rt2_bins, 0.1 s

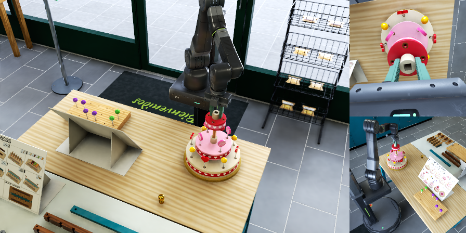R 469 268 307, -1 0 -100, 4 100 0, 33. Base. Camera 1646 633 1346, -68 -33 -65, -43 90 -1

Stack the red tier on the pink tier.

0 128 128 126 128 127 128 202 128 128 128
